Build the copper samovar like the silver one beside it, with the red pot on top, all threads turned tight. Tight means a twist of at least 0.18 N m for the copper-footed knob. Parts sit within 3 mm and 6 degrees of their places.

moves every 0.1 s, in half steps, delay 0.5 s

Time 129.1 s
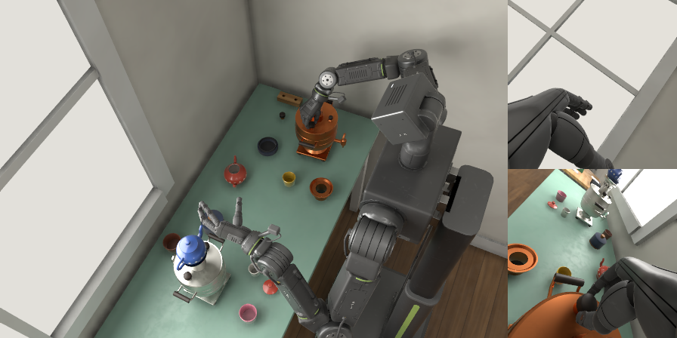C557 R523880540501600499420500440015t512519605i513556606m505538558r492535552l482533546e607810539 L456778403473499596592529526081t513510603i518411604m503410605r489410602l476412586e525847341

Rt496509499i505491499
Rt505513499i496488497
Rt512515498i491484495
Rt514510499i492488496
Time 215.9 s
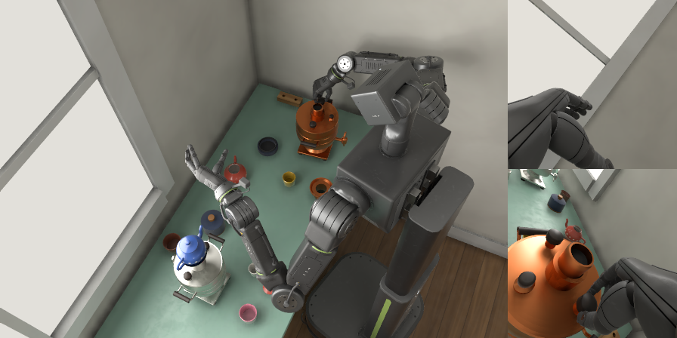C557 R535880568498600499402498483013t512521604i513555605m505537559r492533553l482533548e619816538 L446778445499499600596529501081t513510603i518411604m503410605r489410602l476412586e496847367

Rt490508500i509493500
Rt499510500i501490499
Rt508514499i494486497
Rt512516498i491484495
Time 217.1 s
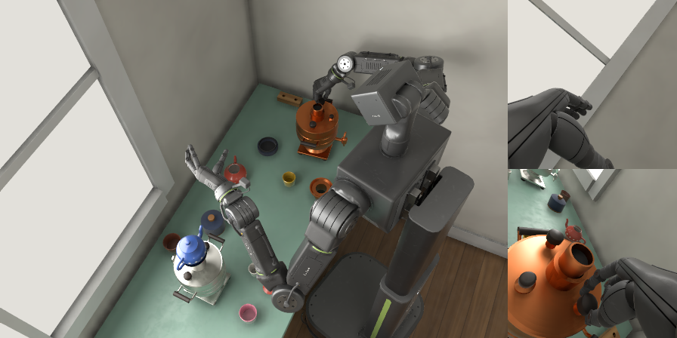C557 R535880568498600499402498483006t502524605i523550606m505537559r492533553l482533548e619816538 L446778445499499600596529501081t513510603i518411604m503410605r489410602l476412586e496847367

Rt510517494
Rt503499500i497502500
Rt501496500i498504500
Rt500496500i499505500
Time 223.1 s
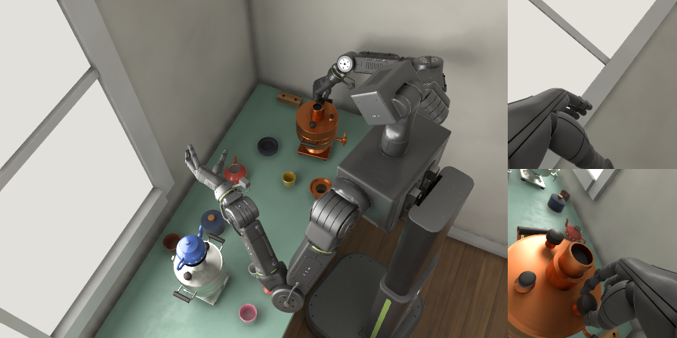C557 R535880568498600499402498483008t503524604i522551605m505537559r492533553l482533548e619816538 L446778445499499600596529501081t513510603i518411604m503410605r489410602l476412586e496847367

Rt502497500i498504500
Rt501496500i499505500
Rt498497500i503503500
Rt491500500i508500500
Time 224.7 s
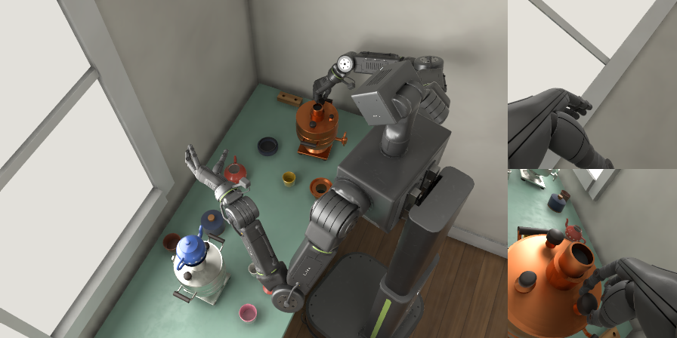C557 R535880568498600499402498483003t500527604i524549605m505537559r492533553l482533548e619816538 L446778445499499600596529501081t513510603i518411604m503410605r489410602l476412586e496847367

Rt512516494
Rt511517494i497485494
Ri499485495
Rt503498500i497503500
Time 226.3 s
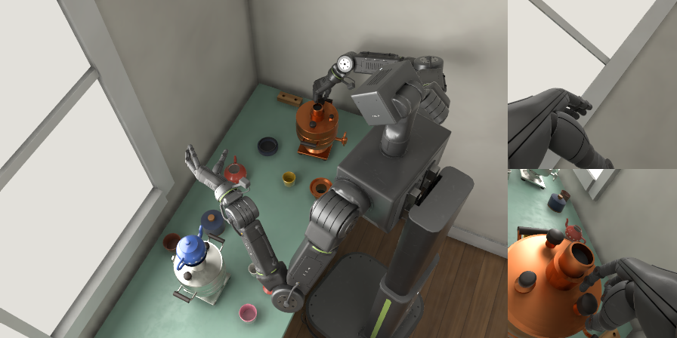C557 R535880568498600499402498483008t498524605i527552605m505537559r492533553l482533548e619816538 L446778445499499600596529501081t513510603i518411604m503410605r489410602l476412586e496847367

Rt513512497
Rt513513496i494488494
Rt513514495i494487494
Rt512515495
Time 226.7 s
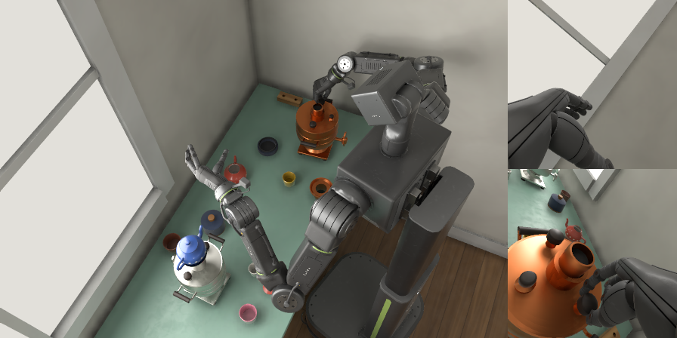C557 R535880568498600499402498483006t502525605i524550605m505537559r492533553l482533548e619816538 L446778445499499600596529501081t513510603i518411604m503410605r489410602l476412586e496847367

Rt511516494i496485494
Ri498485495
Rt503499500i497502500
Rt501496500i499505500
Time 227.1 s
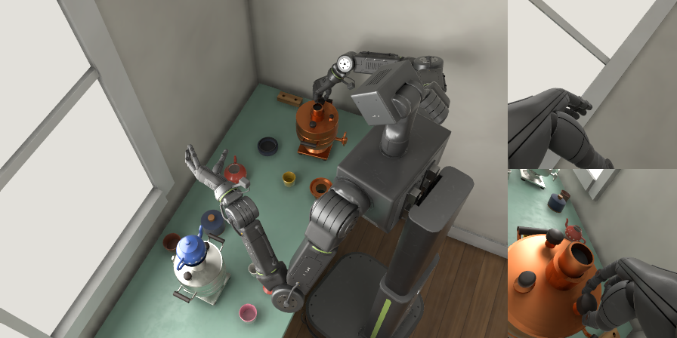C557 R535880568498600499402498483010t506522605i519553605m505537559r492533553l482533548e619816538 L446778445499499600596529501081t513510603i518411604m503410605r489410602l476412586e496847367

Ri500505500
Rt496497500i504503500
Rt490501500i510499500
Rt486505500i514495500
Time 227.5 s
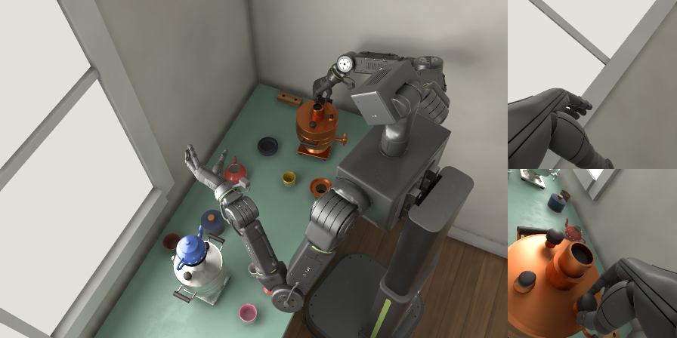C557 R535880568498600499402498483013t513521604i513555605m505537559r492533553l482533548e619816538 L446778445499499600596529501081t513510603i518411604m503410605r489410602l476412586e496847367

Rt487507500i512493500
Rt495509500i505492499
Rt504512499i496488497
Rt511516498i491484495
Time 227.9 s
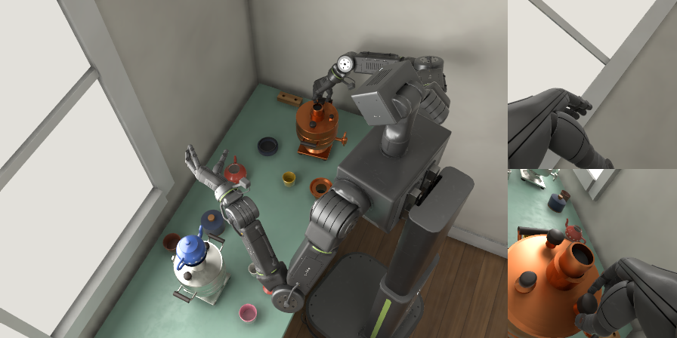C557 R535880568498600499402498483018t509517604i517559606m505537559r492533553l482533548e619816537 L446778445499499600596529501081t513510603i518411604m503410605r489410602l476412586e496847367

Rt514511499i492488496
hold
Rt514510498
Rt513512497i494488495
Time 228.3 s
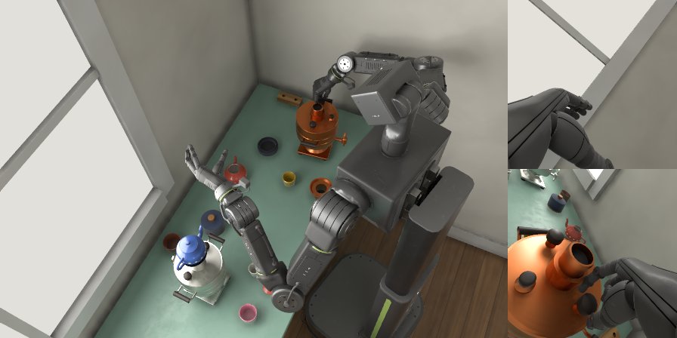C557 R535880568498600499402498483005t499526605i526550605m505537559r492533553l482533548e619816537 L446778445499499600596529501081t513510603i518411604m503410605r489410602l476412586e496847367

R501500497t513513496
Rt513514495i494488494
Rt512516495
Rt511516494i496486494
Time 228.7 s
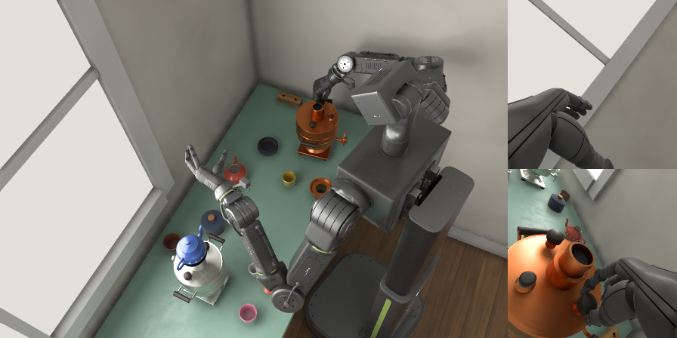C557 R535880568498600499402498483006t502525605i523550605m505537559r492533553l482533548e619816538 L446778445499499600596529501081t513510603i518411604m503410605r489410602l476412586e496847367

Rt510517495i498485495
Rt504500499i497501500
Rt502498500i498503500
Rt501496500i499505500
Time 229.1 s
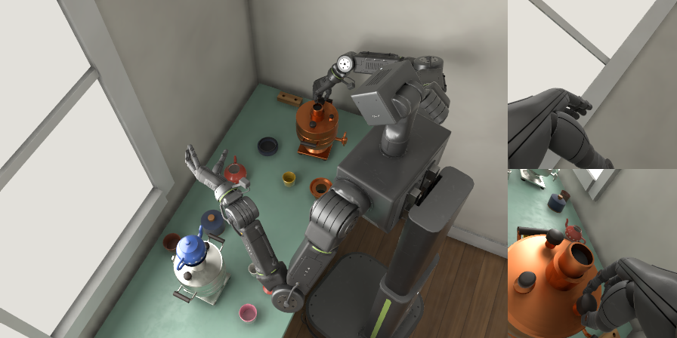C557 R535880568498600499402498483011t507522605i517553605m505537559r492533553l482533548e619816538 L446778445499499600596529501081t513510603i518411604m503410605r489410602l476412586e496847367

Rt498497500i502504500
Rt493499500i508501500
Rt487503500i512497500
Rt486507500i513493500
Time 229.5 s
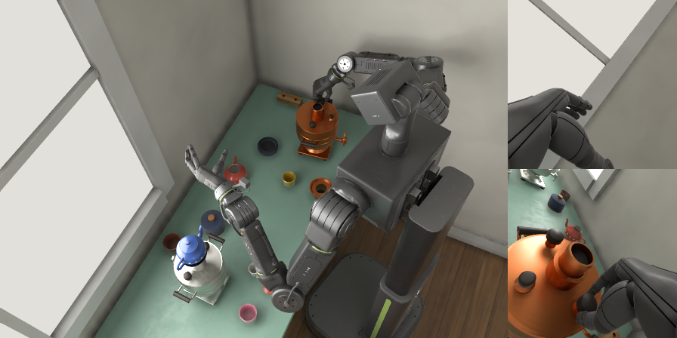C557 R535880568498600499402498483014t512520604i513556605m505537559r492533553l482533548e619816538 L446778445499499600596529501081t513510603i518411604m503410605r489410602l476412586e496847367

Rt491508500i508492500
Rt501511499i500490498
Rt510515498i493486496
Rt513515497i492485494
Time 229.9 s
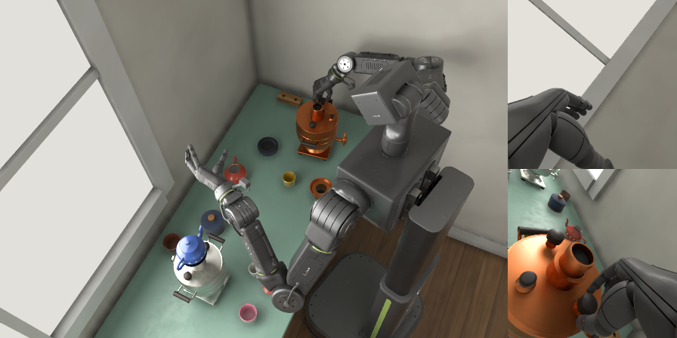C557 R535880568498600499402498483017t506518605i520559605m505537559r492533553l482533548e619816537 L446778445499499600596529501081t513510603i518411604m503410605r489410602l476412586e496847367

Rt514510499i494489496
Ri494489496
Rt514510498i493489495
Rt514511497i493488495
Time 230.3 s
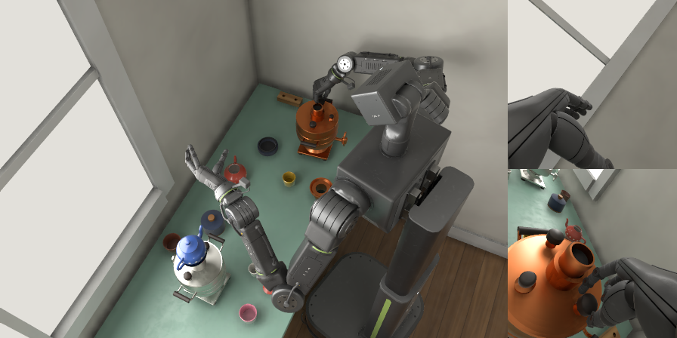C557 R535880568498600499402498483004t499527604i525549605m505537559r492533553l482533548e619816538 L446778445499499600596529501081t513510603i518411604m503410605r489410602l476412586e496847367

Rt514513496i493488495
Rt514514495
Ri494487494
Rt512517494
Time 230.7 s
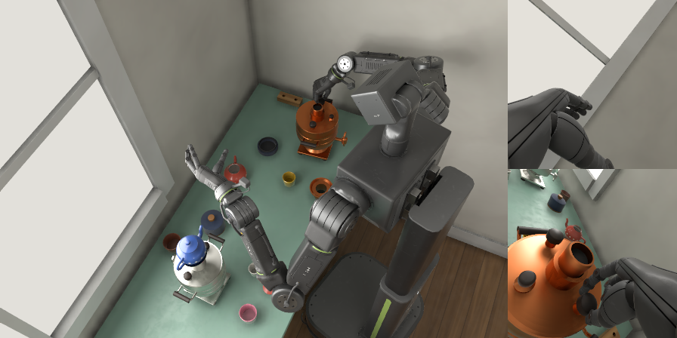C557 R535880568498600499402498483006t501525605i524550605m505537559r492533553l482533548e619816538 L446778445499499600596529501081t513510603i518411604m503410605r489410602l476412586e496847367

hold
Rt503499500i497502500
Rt502496500i499505500
Rt500496500i500505500
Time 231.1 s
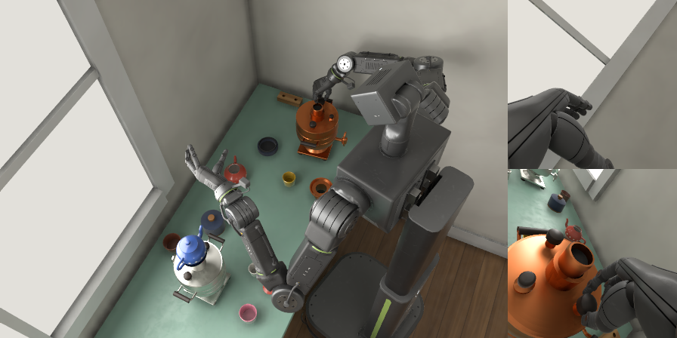C557 R535880568498600499402498483011t507522604i518553606m505537559r492533553l482533548e619816538 L446778445499499600596529501081t513510603i518411604m503410605r489410602l476412586e496847367

Rt495498500i505503500
Rt489501500i511499500
Rt486505500i514494500
Rt489508500i511492500
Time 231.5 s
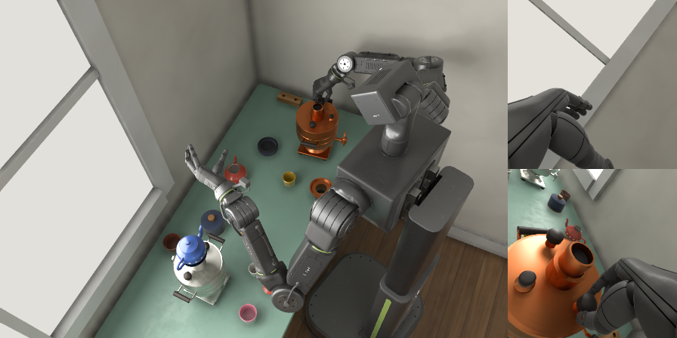C557 R535880568498600499402498483015t512520604i512557605m505537559r492533553l482533548e619816537 L446778445499499600596529501081t513510603i518411604m503410605r489410602l476412586e496847367

Rt497510500i503491499
Rt506513499i495487497
Rt512515498i491485495
Rt514510499i493489496
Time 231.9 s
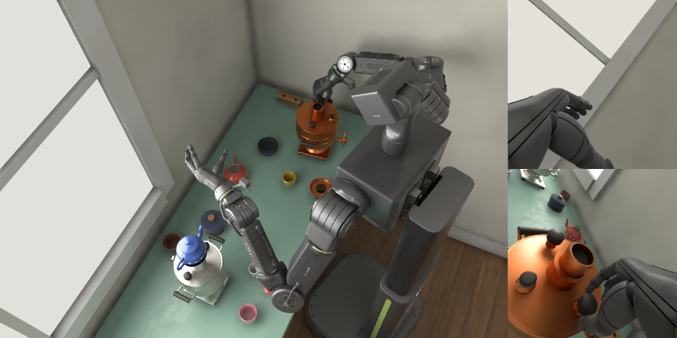C557 R535880568498600499402498483016t503519605i523558605m505537559r492533553l482533548e619816537 L446778445499499600596529501081t513510603i518411604m503410605r489410602l476412586e496847367

hold
Rt514510498
R501500497t514512497i494489495
Rt513513496i493488495
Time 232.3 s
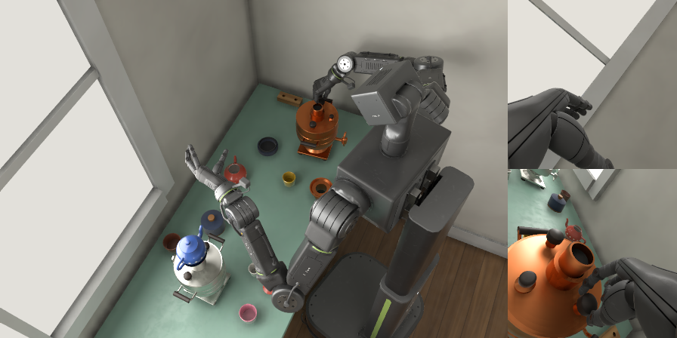C557 R535880568498600499402498483003t499527604i525549605m505537559r492533553l482533548e619816537 L446778445499499600596529501081t513510603i518411604m503410605r489410602l476412586e496847367

Rt513514495i493488494
Rt513515495
Ri496486494
Rt510517495i498485495
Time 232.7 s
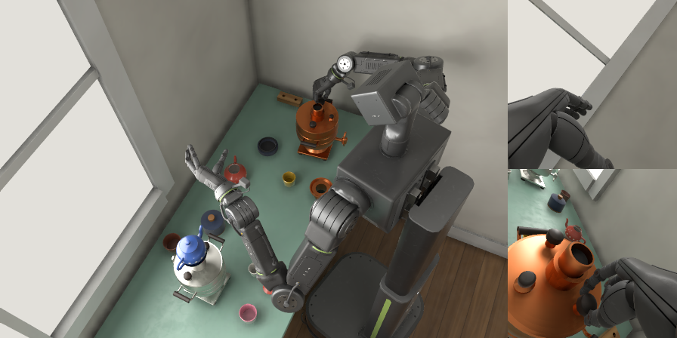C557 R535880568498600499402498483007t502524605i523550605m505537559r492533553l482533548e619816538 L446778445499499600596529501081t513510603i518411604m503410605r489410602l476412586e496847367

Rt504500499i497502500
Rt502497499i499504500
Rt501496500i500505500
Rt497497500i503503500
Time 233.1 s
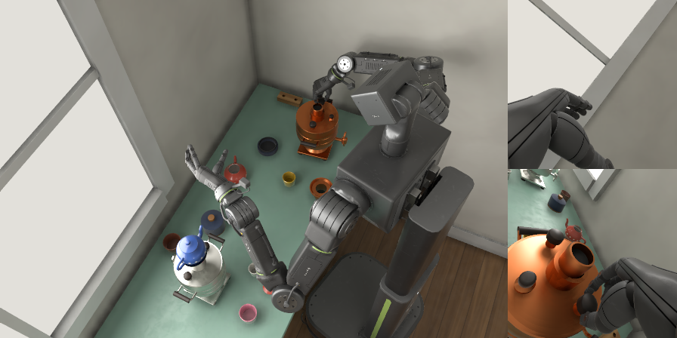C557 R535880568498600499402498483012t509521605i516554605m505537559r492533553l482533548e619816537 L446778445499499600596529501081t513510603i518411604m503410605r489410602l476412586e496847367

Rt491500500i508500500
Rt486504500i512496500
Rt487507500i513493500
Rt494508500i507492500
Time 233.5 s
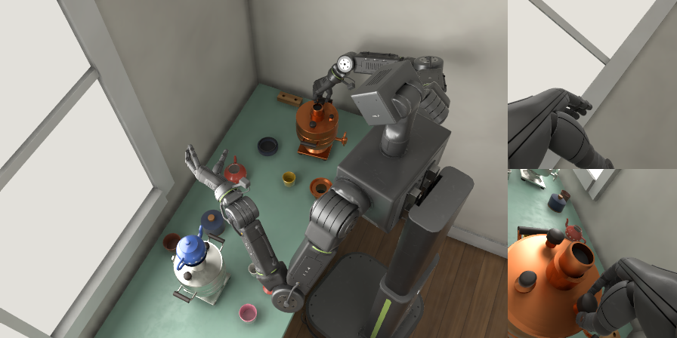C557 R535880568498600499402498483016t513519604i513558605m505537559r492533553l482533548e619816537 L446778445499499600596529501081t513510603i518411604m503410605r489410602l476412586e496847367

Rt503512499i498489498
Rt510515498i492485495
Rt512515497i492485494
Rt513510499i493489496
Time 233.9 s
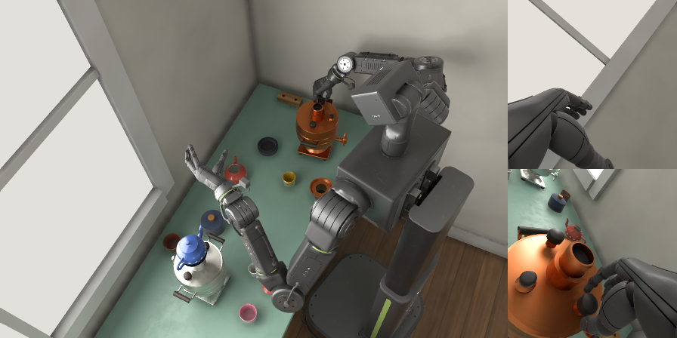C557 R535880568498600499402498483014t500520604i525556606m505537559r492533553l482533548e619816537 L446778445499499600596529501081t513510603i518411604m503410605r489410602l476412586e496847367

Rt513510499
Rt513510498i492489495
Rt513512496
Rt513513496i494487494
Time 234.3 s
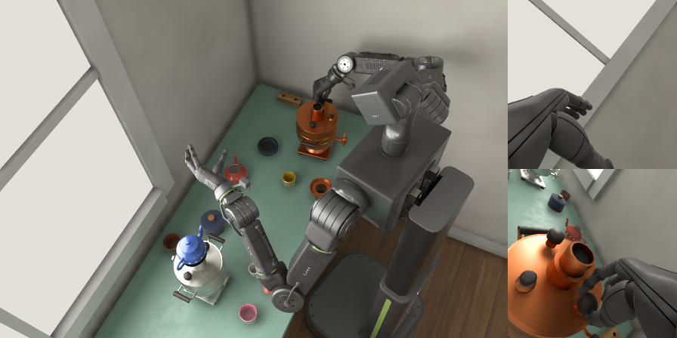C557 R535880568498600499402498483003t500527604i525549605m505537559r492533553l482533548e619816537 L446778445499499600596529501081t513510603i518411604m503410605r489410602l476412586e496847367

Rt513515495i495487494
Rt512516495
Ri497485494
Rt509518495i499485495
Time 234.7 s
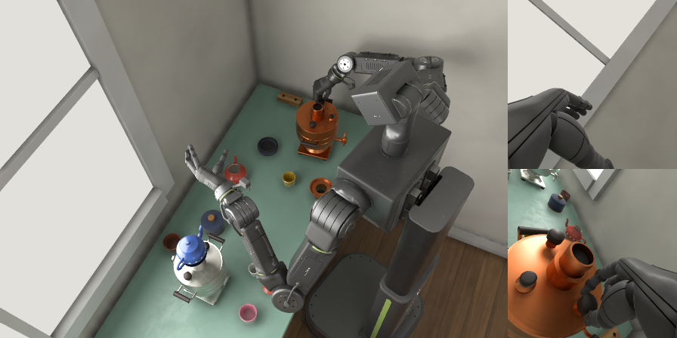C557 R535880568498600499402498483008t503523605i521552606m505537559r492533553l482533548e619816537 L446778445499499600596529501081t513510603i518411604m503410605r489410602l476412586e496847367

Rt502498500i498503500
Rt500495499i500505500
Rt498496499i501505500
Rt493498500i506502500
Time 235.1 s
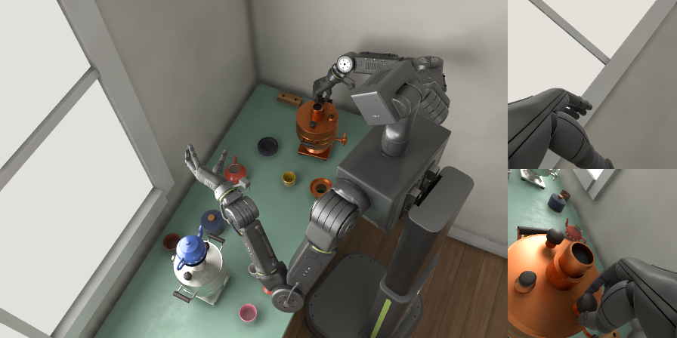C557 R535880568498600499402498483012t511521605i515554605m505537559r492533553l482533548e619816537 L446778445499499600596529501081t513510603i518411604m503410605r489410602l476412586e496847367

Rt488502500i512498500
Rt486506500i514494500
Rt490508500i509492500
Rt499510500i501490499
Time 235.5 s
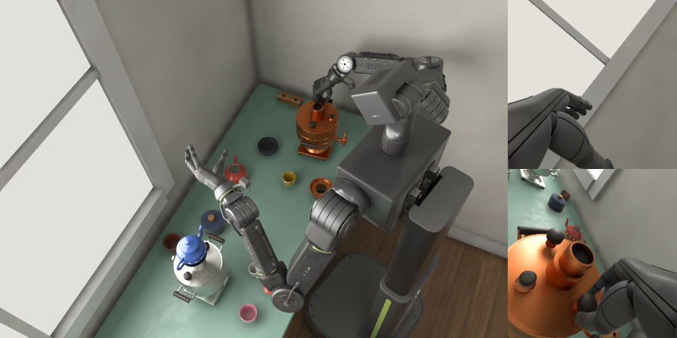C557 R535880568498600499402498483017t513518604i513559605m505537559r492533553l482533548e619816537 L446778445499499600596529501081t513510603i518411604m503410605r489410602l476412586e496847367

Rt508514499i494486497
Rt512516498i491484495
Rt513510499i493489496
Rt514510498
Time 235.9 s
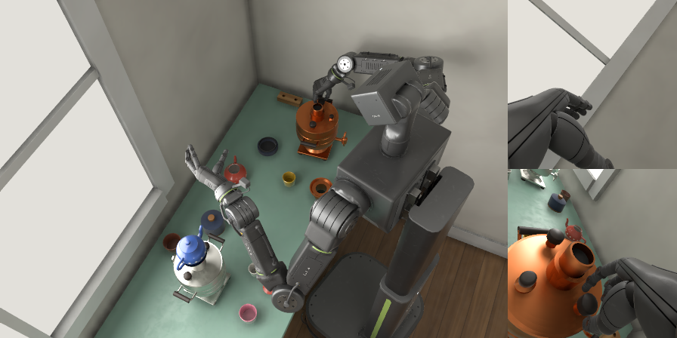C557 R535880568498600499402498483012t498522604i527554606m505537559r492533553l482533548e619816537 L446778445499499600596529501081t513510603i518411604m503410605r489410602l476412586e496847367

Ri494489495
Rt513512497i494488494
Rt513513496
Rt513515495i495487494
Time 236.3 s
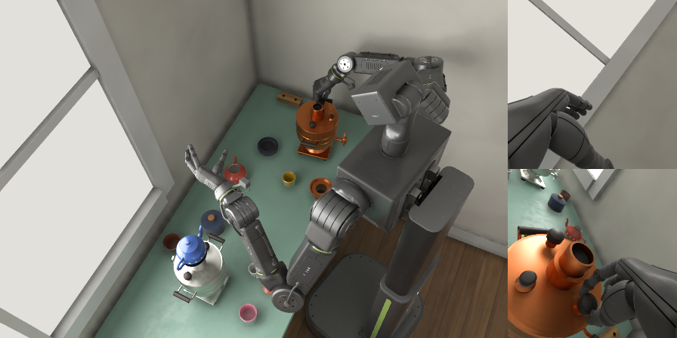C557 R535880568498600499402498483004t500527604i524549606m505537559r492533553l482533548e619816537 L446778445499499600596529501081t513510603i518411604m503410605r489410602l476412586e496847367

hold
Rt511516494i496485494
hold
Rt504499500i497502500
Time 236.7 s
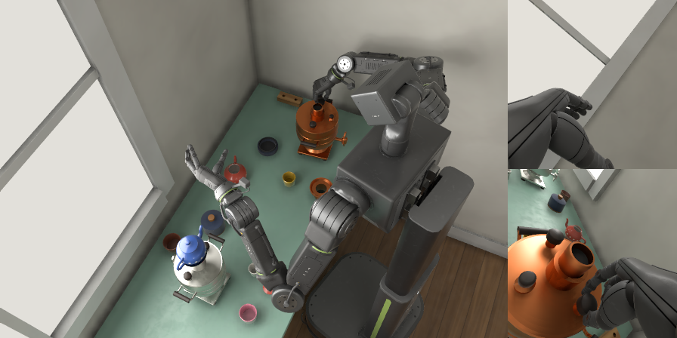C557 R535880568498600499402498483009t504523605i520552606m505537559r492533553l482533548e619816537 L446778445499499600596529501081t513510603i518411604m503410605r489410602l476412586e496847367

Rt501496500i499505500
Rt500496500i500505500
Rt496497500i504503500
Rt490501500i510499500
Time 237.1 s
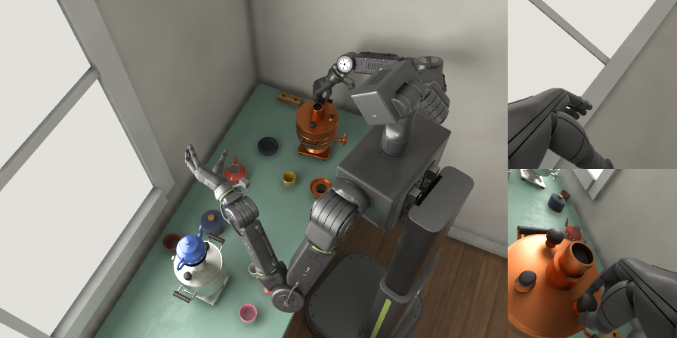C557 R535880568498600499402498483012t511521604i513554605m505537559r492533553l482533548e619816537 L446778445499499600596529501081t513510603i518411604m503410605r489410602l476412586e496847367

Rt486505500i513495500
Rt487507500i512493500
Rt495509499i505492499
Rt505513499i497488498
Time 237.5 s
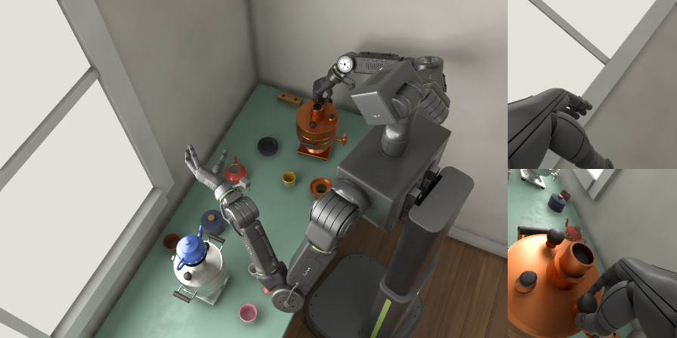C557 R535880568498600499402498483018t512517604i513559605m505537559r492533553l482533548e619816537 L446778445499499600596529501081t513510603i518411604m503410605r489410602l476412586e496847367

Rt512516498i492485495
Rt514510499
hold
Rt514510498i493489495
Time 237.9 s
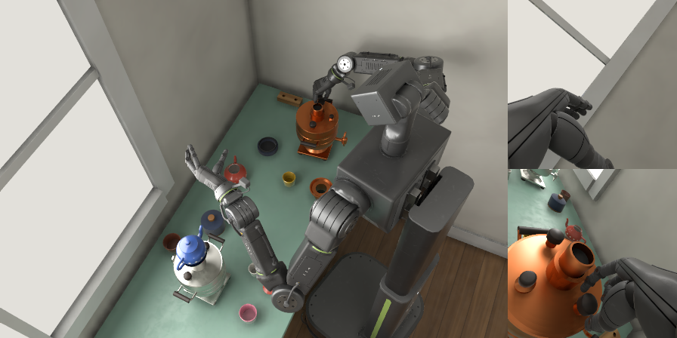C557 R535880568498600499402498483009t497523604i527553605m505537559r492533553l482533548e619816537 L446778445499499600596529501081t513510603i518411604m503410605r489410602l476412586e496847367

hold
Rt514512497i493488495
Rt514513496i494488495
Rt514514495i494487494
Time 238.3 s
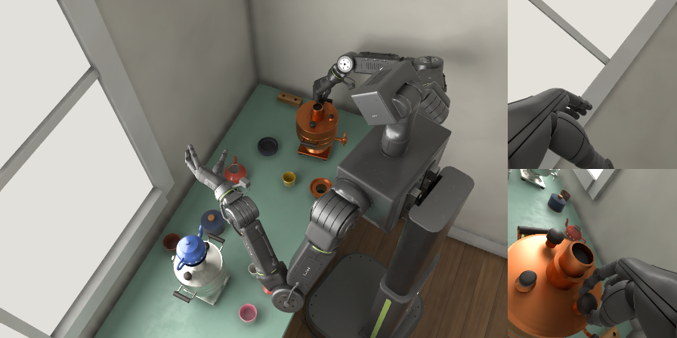C557 R535880568498600499402498483004t500527604i525549605m505537559r492533553l482533548e619816537 L446778445499499600596529501081t513510603i518411604m503410605r489410602l476412586e496847367

hold
Rt511517494i497485494
Rt504500500i497501500
Rt502498500i498503500
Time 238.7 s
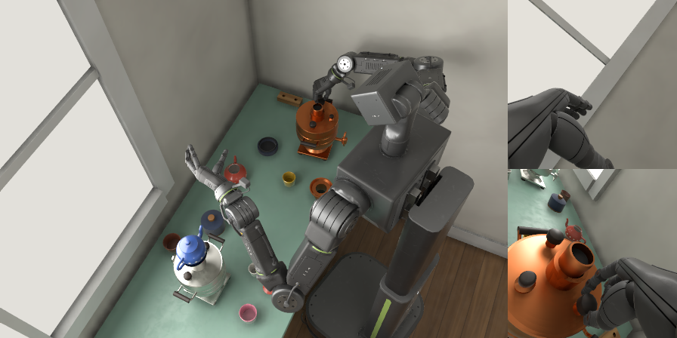C557 R535880568498600499402498483009t504523605i520552605m505537559r492533553l482533548e619816537 L446778445499499600596529501081t513510603i518411604m503410605r489410602l476412586e496847367

Rt501496500i499505500
Rt499497500i502503500
Rt493499500i508501500
Rt487503500i512497500
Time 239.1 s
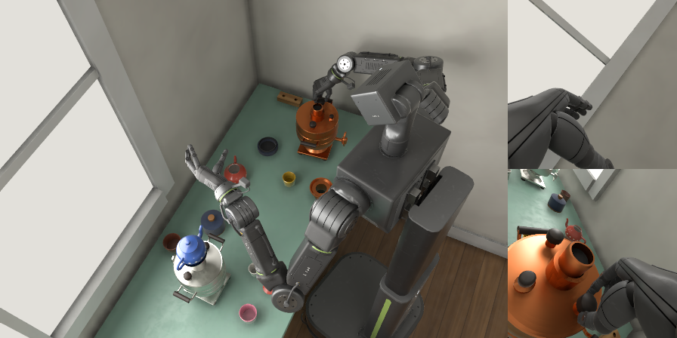C557 R535880568498600499402498483013t511521604i513555605m505537559r492533553l482533548e619816537 L446778445499499600596529501081t513510603i518411604m503410605r489410602l476412586e496847367

Rt486507500i513494500
Rt492508500i508493500
Rt501511499i500490498
Rt509514498i493486496
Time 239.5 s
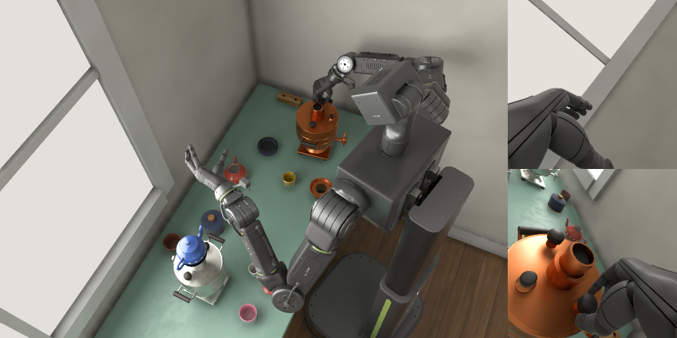C557 R535880568498600499402498483018t510517605i515559605m505537559r492533553l482533548e619816537 L446778445499499600596529501081t513510603i518411604m503410605r489410602l476412586e496847367

Rt512515497i491484494
Rt514510499i494489496
Ri494489496
Rt514510498i494489495
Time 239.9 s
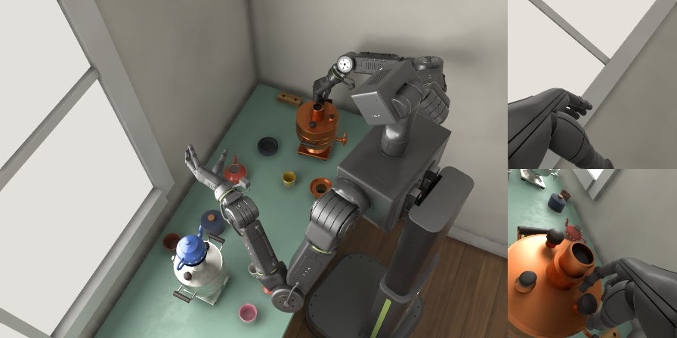C557 R535880568498600499402498483006t498525605i527551605m505537559r492533553l482533548e619816537 L446778445499499600596529501081t513510603i518411604m503410605r489410602l476412586e496847367

Rt514512497i493488495
R501500497t514513496
Rt514514495i494487494
hold
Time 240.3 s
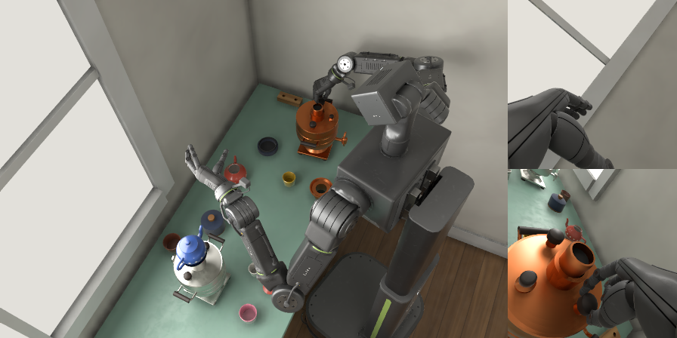C557 R535880568498600499402498483005t501526605i524549605m505537559r492533553l482533548e619816537 L446778445499499600596529501081t513510603i518411604m503410605r489410602l476412586e496847367

Rt512517495i496486495
Rt511517495
Rt505499500i496503500
Rt505496500i498506500
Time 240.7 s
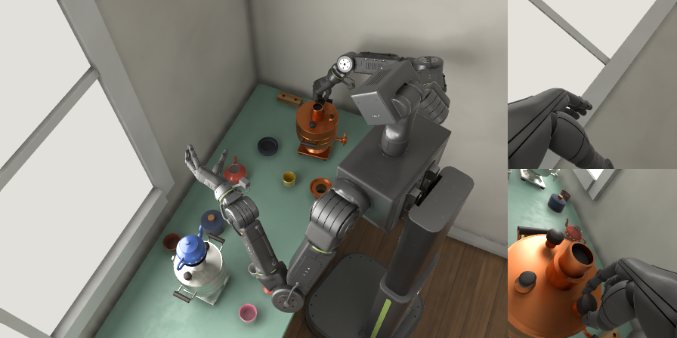C557 R535880568498600499402498483010t505523604i519552605m505537559r492533553l482533548e619816537 L446778445499499600596529501081t513510603i518411604m503410605r489410602l476412586e496847367

Rt503496500i499505500
Rt497498500i505503500
Rt489501500i510498500
Rt486505500i514495500
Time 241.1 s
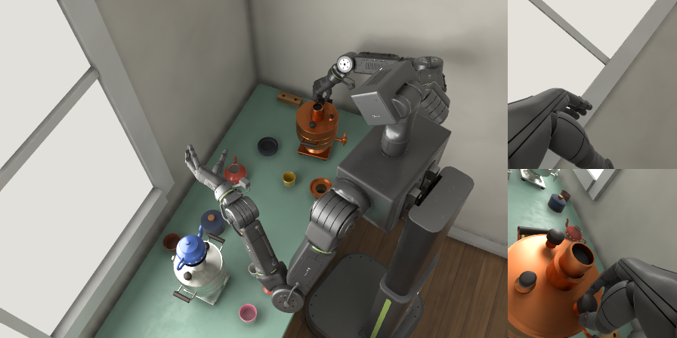C557 R535880568498600499402498482012t509521604i514554606m505537559r492533553l482533548e619816537 L446778445499499600596529501081t513510603i518411604m503410605r489410602l476412586e496847367

Rt489508500i511493500
Rt497510500i503491499
Rt506513499i495487497
Rt512516498i492484495
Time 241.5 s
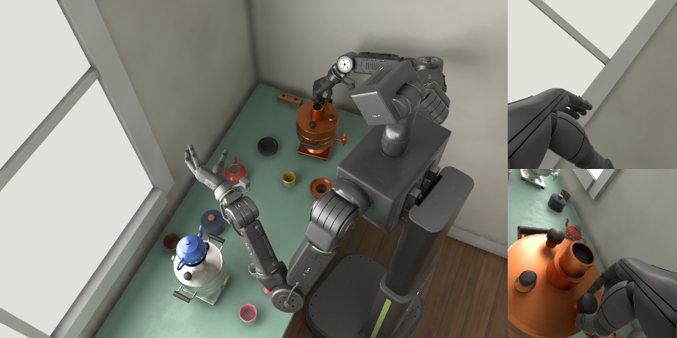C557 R535880568498600499402498483018t508518605i518559606m505537559r492533553l482533548e619816537 L446778445499499600596529501081t513510603i518411604m503410605r489410602l476412586e496847367

Rt514510499i493488496
Rt513510498
Rt513510498i493489495
Rt514511497i493488494
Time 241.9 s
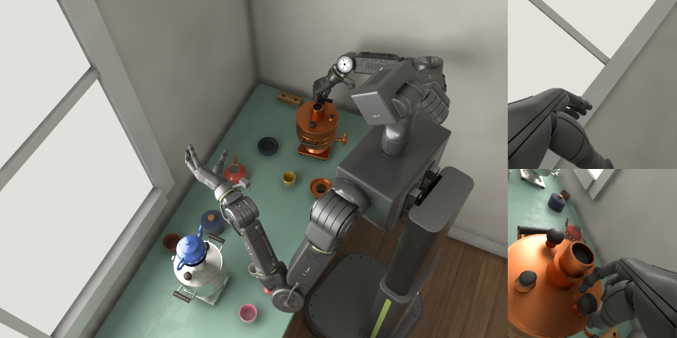C557 R535880568498600499402498483004t499526605i526549605m505537559r492533553l482533548e619816537 L446778445499499600596529501081t513510603i518411604m503410605r489410602l476412586e496847367

Rt514512496
Rt515513496i493488494
Rt515514496
Rt516515496i495487495
Rt515516495
